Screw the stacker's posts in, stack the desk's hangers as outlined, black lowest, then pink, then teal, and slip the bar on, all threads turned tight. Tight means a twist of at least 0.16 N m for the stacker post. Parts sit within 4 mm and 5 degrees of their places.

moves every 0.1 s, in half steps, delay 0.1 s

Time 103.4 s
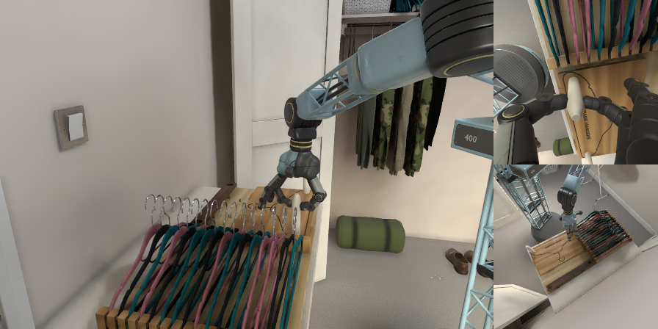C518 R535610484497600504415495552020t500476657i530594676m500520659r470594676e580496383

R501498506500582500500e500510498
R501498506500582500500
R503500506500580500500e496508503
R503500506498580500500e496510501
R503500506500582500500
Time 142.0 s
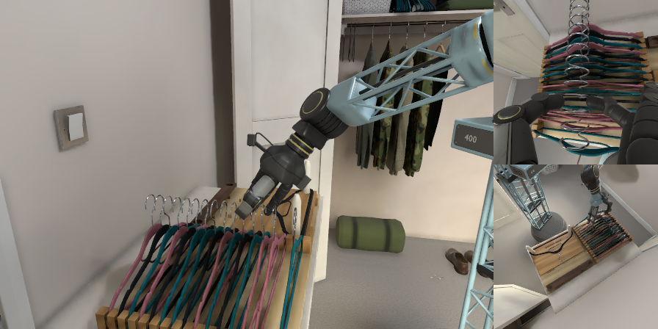C518 R498588428438578494525527593035t500469658i530618663m500528660r470619661e616488356

Rt500507497i500492505r500492506
Ri500492505r500492505
Ri500492505r500492505
Ri500492505r500492505
R500496500r500492505
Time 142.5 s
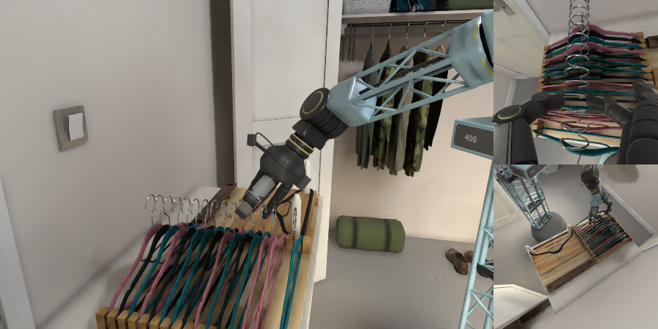C518 R498588428438578494525527593035t500469658i530606671m500528660r470607670e616488356

R500472500r500493504
R500442500
R500410502e522432513
R498388502e529422518
R499376506e532414523
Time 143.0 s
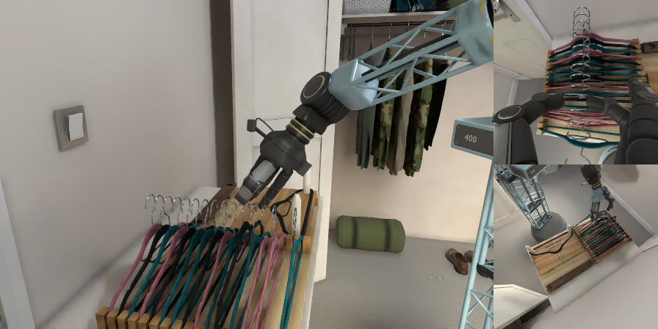C518 R498577428438578494525527593035t500469658i530600675m500528660r470598675e618479358

R503376520e527414530
R511392553500498498500e508424537
R520414584499498496500e487434547
R524448612499498494500e462448555
R529476627e443462562
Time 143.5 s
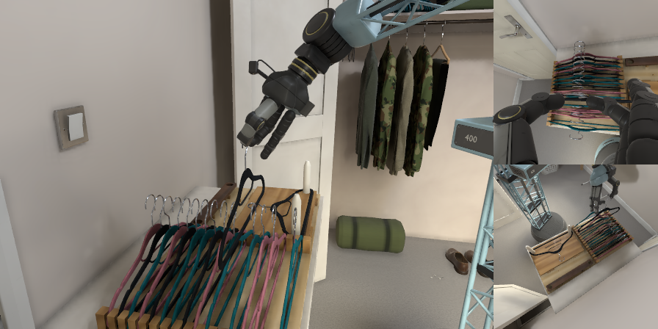C518 R501548438439579494524526593035t500469658i530600675m500528660r470598675e623458366

R532494635497498496500e432470566
R534498634497500494500e427474573
R536500634499500494500e427478577
R539500631499498494500e430480582
R554500623499498494500e442478580
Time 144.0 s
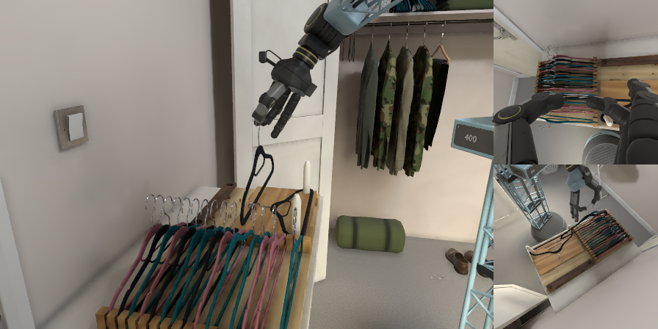C518 R509545472443581492524527593035t500469658i530600675m500528660r470598675e605450384

R573500612499498492500e455476574
R596498594499498492500e474472563
R612498577499498492500e487470555
R620500564498498490500e495468547
R621502557498498490500e496468549
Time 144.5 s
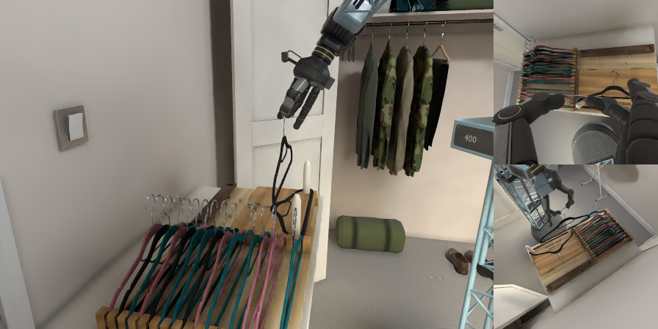C518 R531545499447584489524527593035t500469658i530600675m500528660r470598675e595443403

R609510561499500492500e485476559
R592522568499500492500e469488572
R557536574e451504583
R518544574e441520585
R473534559499500494500e446532557
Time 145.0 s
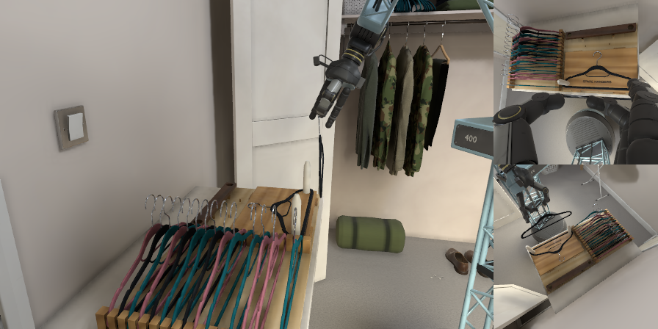C518 R557549516452587487525527593035t500469658i530600675m500528660r470598675e589438421

R437520539498502488500e457538525
R409512525496504478500e456552505
R396516523495506466500e446568507
R393528525494506462500e438582516
R399540526497508466500e437586526
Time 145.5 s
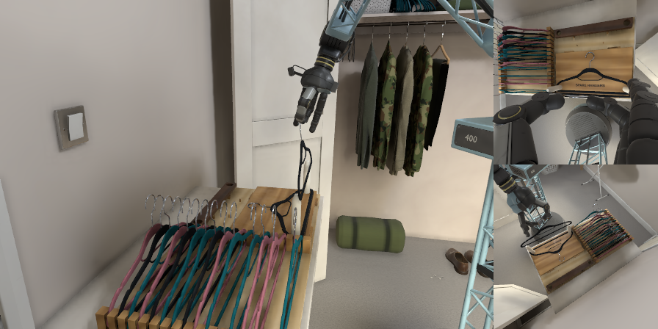C518 R540556527466593485531526591035t500469658i530600675m500528660r470598675e576450430

R408554521498508472500e442588530
R416566520500510476500e448588529
R426580518503508479500e454590526
R439588514503508483500e459588523
R453596510504506485500e467584520
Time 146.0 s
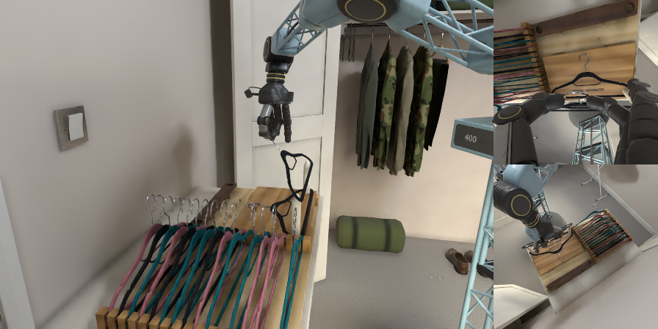C518 R517571533492599485544517588035t500469658i530600675m500528660r470598675e560474438

R465602508504504487500e472582517
R479606505505502491500e478578512
R486606502503502495500e483570507
R492604501504502497500e486568502
R494604501506502499500e488566502
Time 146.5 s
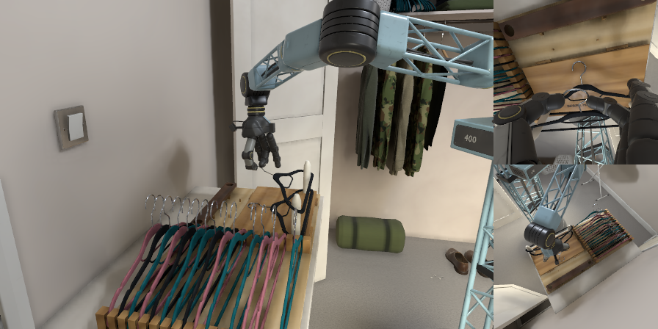C518 R509598535503599488548509587035t500470658i530600675m500528660r470598675e553496443

R494594501508502501500e493560493
R494580499511502502500e496552486
R494564499513502504500e499542480
R496552499512502502500e500538478
R498530500
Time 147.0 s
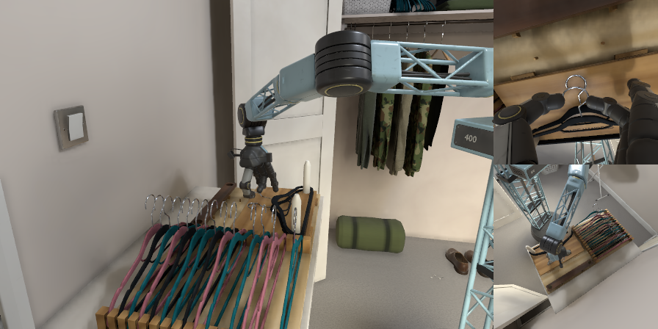C518 R507622536504600495550503587034t500470658i530600675m500528660r470598675e551511441

R500510500502500502500
hold
hold
hold
hold
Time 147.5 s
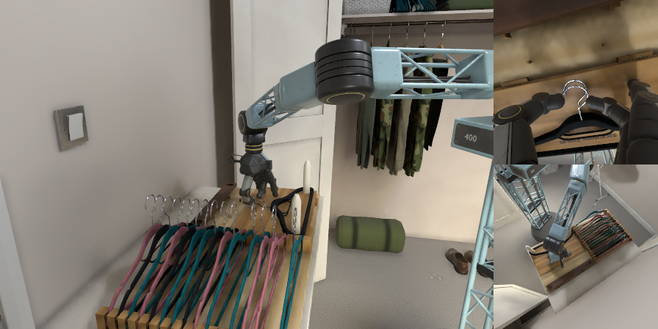C518 R507626536503600498550500586034t500470658i530600675m500527660r470598675e551514440

Rt500504498m500495498r500499500
Rt500501500m500499500r500499500
Rt500499500m500501500r500501500
Rr500501500
Rt500498500m500502500
Rt500498500m500502500
Rt500495500i500502499m500505500r500501499
Rt500496500i500513492r500513492
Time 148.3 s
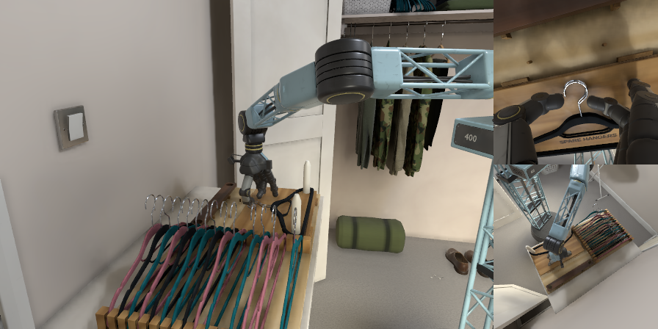C518 R507626536503600498550500586037t500468658i530600675m500529660r470598675e551514440

Ri500514491r500520487
Ri500513491r500519487
R500488500t500498500i500512491m500501500r500513490
R500462500i500511491m500501500r500508494
R500430500t500497502m500503502r500505496e505462491
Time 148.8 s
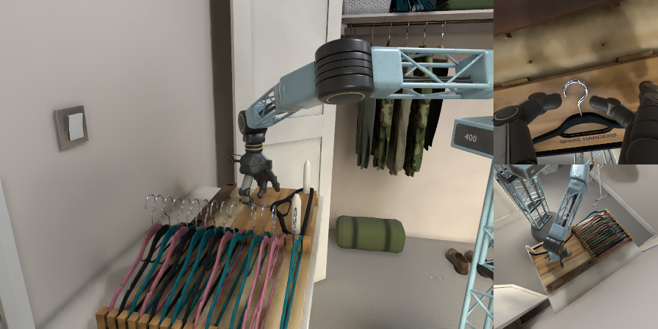C518 R507625536503600498550500586045t500464658i530617664m500533660r470619661e551513440

R500400500t500498502e508448487
R499384496500496500500t500497504i500502498m500503504r500501499e512436484
R498374490498490500500e516426483
R496388474498476500500t500499502m500501502e517432479
R490416451494452501500e522436470
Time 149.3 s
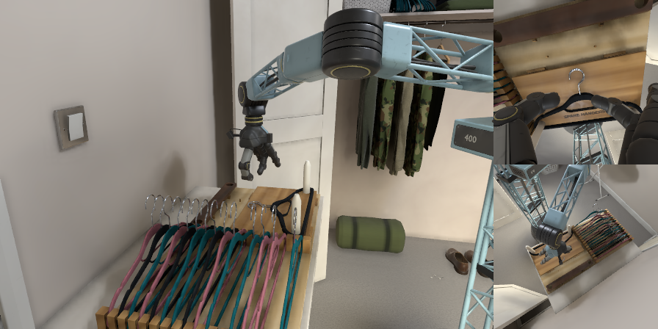C518 R507599535502600498547501588053t500461661i530624657m500537664r470624657e554498436

R484444426492432503500e523442466
R480458414490420504500e525448464
R479464410490414502500e523452468
R481466410488412498500e522458474
R479466408487412496500e520464476
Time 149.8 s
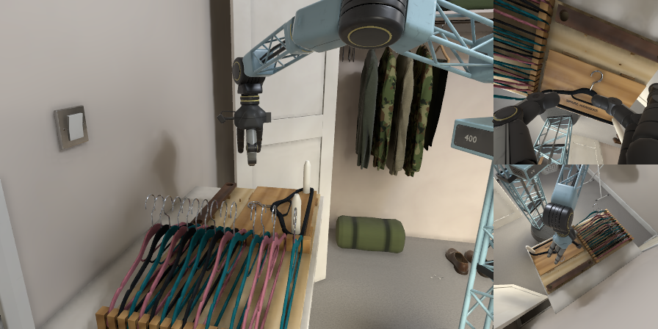C518 R503584516502600493488508599053t500461662i530624657m500538665r470625657e560483427

R479466408489412496500e520468476
R479464406489412496500e520470474
R481464406489412496500e520472474
R479466408491412495500e522474472
R479466408491414495500e522476474
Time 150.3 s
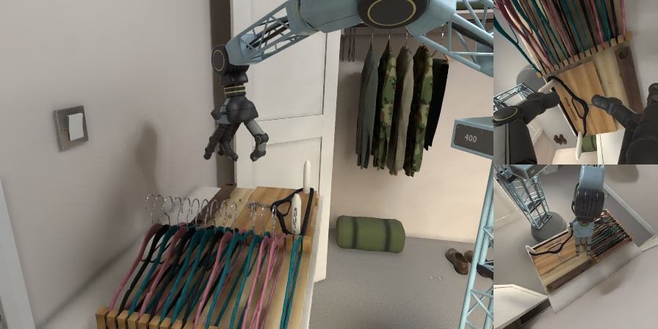C518 R497574492514598489421518558053t500461662i530624657m500538665r470625657e566474419

R479466406489414498500e522478474
R481466408489416498500e522478474
R481472408489416496500e519484477
R481484408487418494500e512490484
R481498410487422492500e506502487
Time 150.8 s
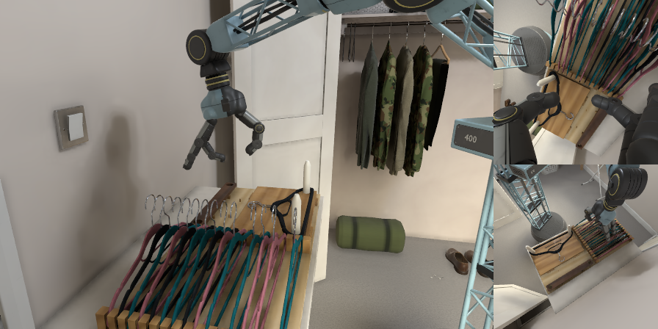C518 R492566468523597496404522483053t500461662i530624657m500538665r470625657e572468412

R482510416486426490500e498514490
R485522417488428488500e490528489
R483532418490432485500e486540488
R485538421491438483500e484550488
R487534431493446485500e486548488
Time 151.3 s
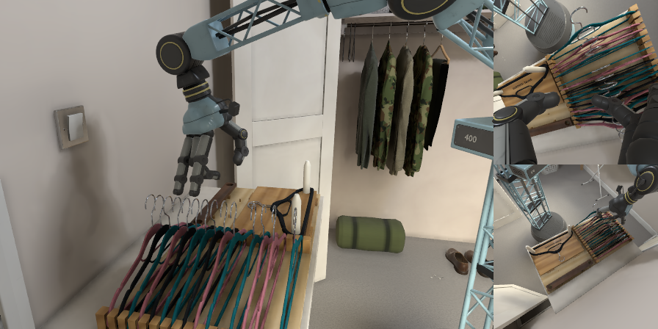C518 R488569445534594504440525424053t500461662i530624657m500538665r470625657e571473409

R491528447496456488500e490540487
R494518462499468492500
R496512476499482494500
R498506488500492498500
hold
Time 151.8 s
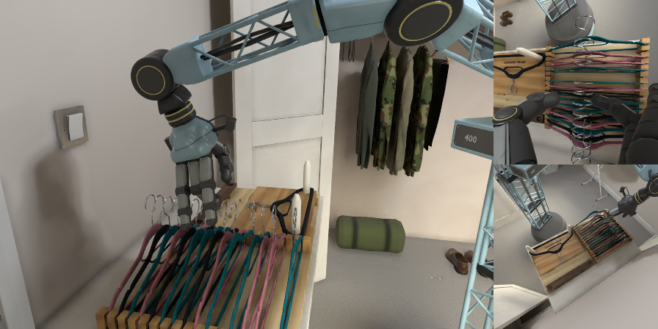C518 R485575432540590515474527407053t500461662i530624657m500538665r470625657e569483406

hold
hold
hold
R492514501t500501499m500499499
R485530505t500502496m500498497
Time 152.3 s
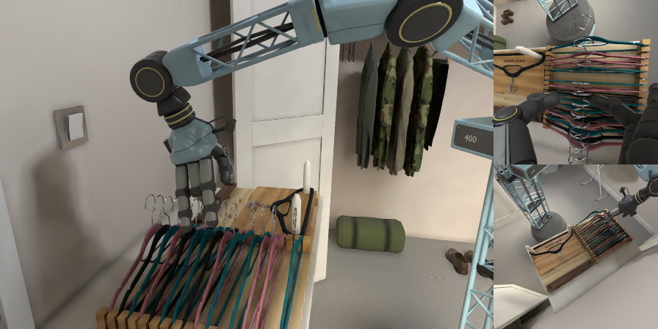C518 R485576432540590516475527407053t500461662i530624657m500538665r470625657e569483406

R481542507t500502498m500498500r500499500
R481542507t500504498i500495504m500495500r500495504
R482536503t500501498i500501500m500498497r500501499
R484530503t500500502i500501500m500498499r500501500
R490518504t500498501i500502498m500502499r500503498
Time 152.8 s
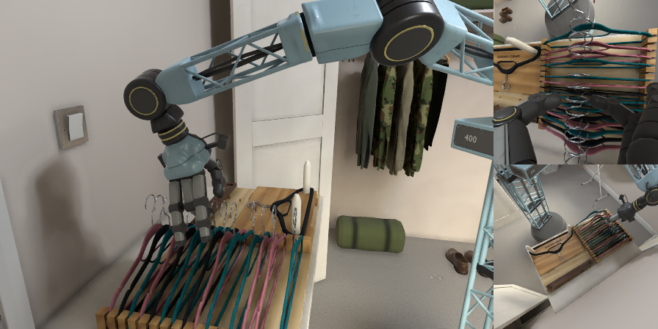C518 R481585433540590516475527407045t500464659i530622659m500533663r470622659e564491410

Rt500502499m500499499
Rt500504498m500497498
hold
Rm500496499
Rt500504500m500495500
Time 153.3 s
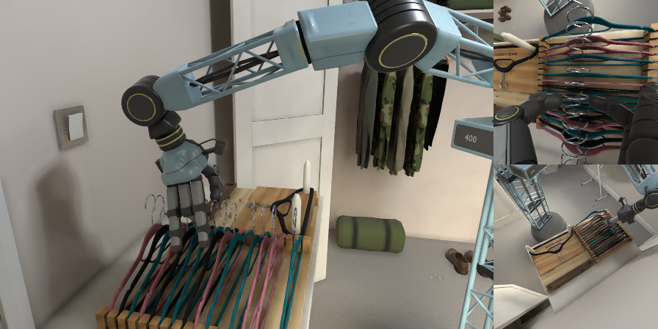C518 R479587433540590516475527407042t500466658i530619662m500531660r470625657e563493411

Rt500503499m500498499
Rt500505499i500503497m500496498r500497502
Rt500507498i500499501m500492497r500493506
Ri500496503m500491497r500493506
Ri500494504r500492506
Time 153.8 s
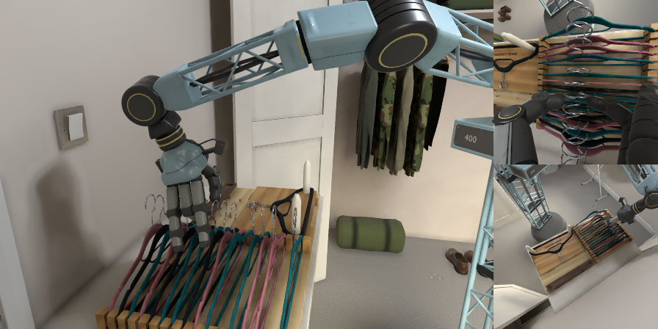C518 R479587433540590516475527407036t500469658i530617664m500529660r470621660e563493411

Rt500507497i500494505m500490496r500492506
Ri500492505r500492506
Ri500492505r500492505
Ri500493504r500492505
Ri500493504r500492505
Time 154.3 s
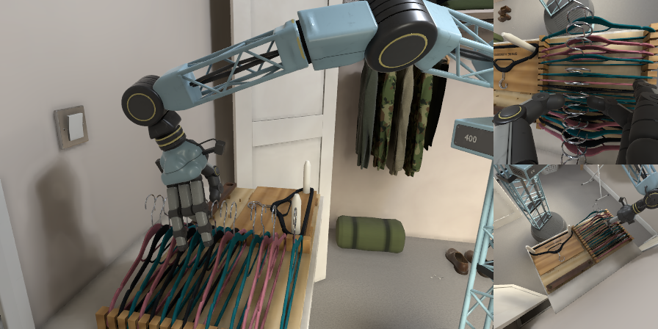C518 R479587433540590516475527407036t500470658i530606671m500529660r470608670e563493411

R500496500i500494503r500492504
R502472500e501490496
R502440500i500496502r500496502e508472497
R502404500i500496502r500495502e512454500
R502384502e513444506
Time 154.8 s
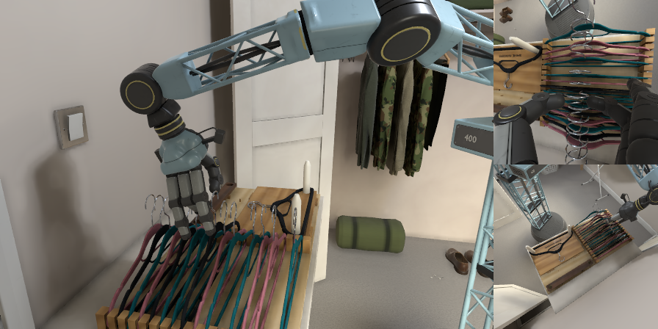C518 R480579433540590516475527407036t500470658i530598675m500529660r470599675e564491410

R504374512e514440512
R508376527e515438518
R516394560e514438522
R526420595e514440526
R532456620500500498500e511450529
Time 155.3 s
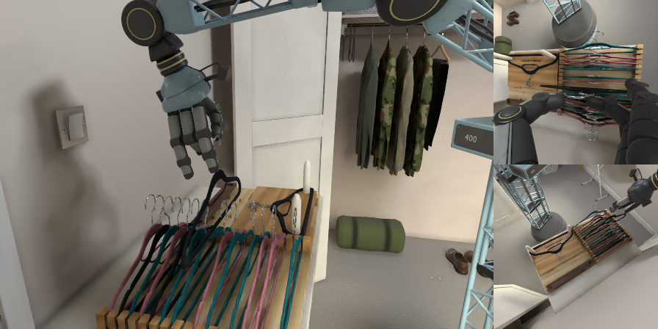C518 R482549442539591516475527407036t500470658i530596676m500529660r470595676e568474413

R533484630e505462532
R534498636e501470534
R537500638e498476539
R540498635502506500500e495478543
R543500629502518500500e492484548
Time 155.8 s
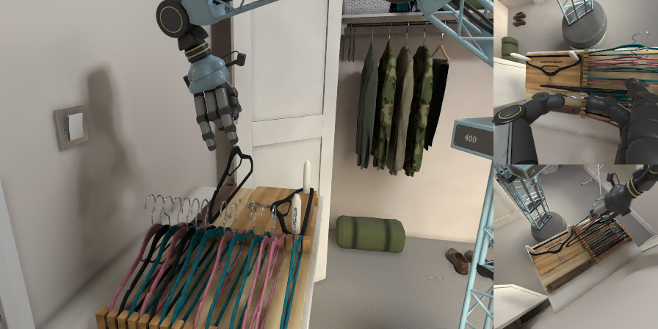C518 R492545477540591514475526407036t500470658i530596676m500529660r470595676e570463422

R548500598502542500500e491488544
R555500562500568500500e494490537
R559500537500584500500e499488533
R562498533500590498500e503482530
R564498532500592498500e508476525
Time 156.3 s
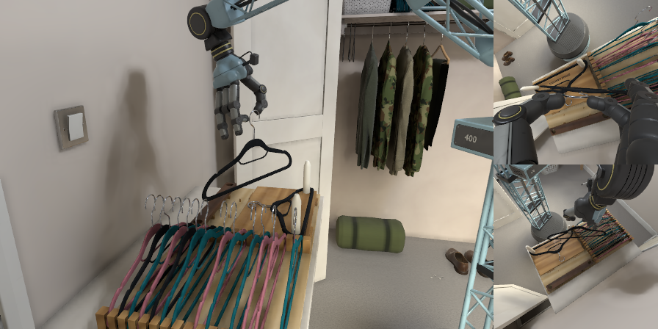C518 R506545496542591493431526433036t500470658i530596676m500529660r470595676e569459433

R564498530500590500500e511472520
R566500530500590500500e516470514
R566498530500592500500e518468511
R566498532498592498500e519468507
R566498530498590500500e522468500
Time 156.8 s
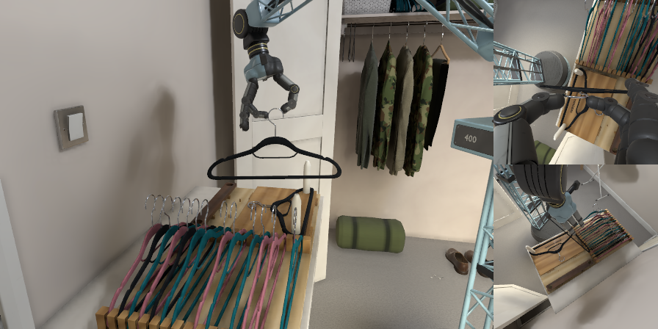C518 R522545503522591464404526508036t500470658i530596676m500529660r470595676e572452437

R565500528500590500500e525468492
R567498526500590498500e526470486
R567498526500590498500e527472479
R567500528500590500500e528476473
R567500526500590500500e527480465
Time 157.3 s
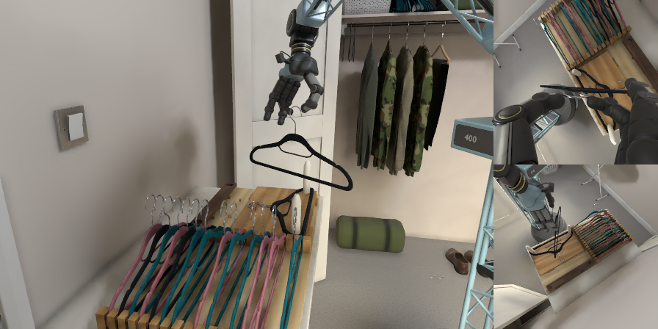C518 R539545510488590459442527577036t500470658i530596676m500529660r470595676e579444435

R565498524500590500500e526486457
R562498522500586498500e522494450
R558506523500580498500e516506451
R545528529502560498500e496518474
R526548536502538498500e472528504
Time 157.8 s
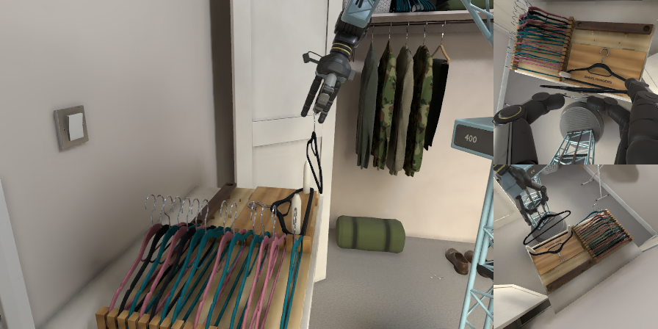C518 R555546517462590479513527595036t500470658i530596676m500529660r470595676e585441424

R486546539500518498500e461534523
R445530533499506494500e461538522
R413518528497504480500e456552517
R397518525495506468500e448566519
R391528526494506464500e441580526
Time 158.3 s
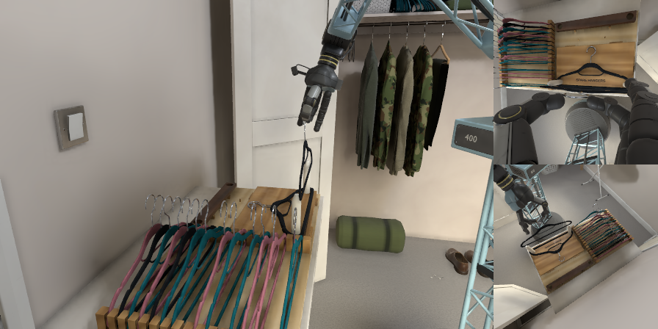C518 R544555526469593483529527592036t500470658i530596676m500529660r470595676e576450428

R395538527495508468500e441584534
R403554524498510474500e447586535
R412566520502510477500e453586532
R424580516505508481500e458586527
R435590514506508485500e463584524
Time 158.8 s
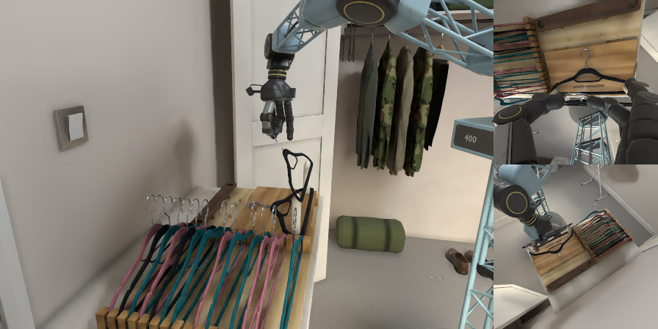C518 R519568533494598482543518589035t500470658i530596676m500529660r470595676e561473437

R451600512506508489500e469584521
R465604508504506489500e474584516
R478608504505504493500e480576511
R486604502505502495500e485568507
R494566501e492542501
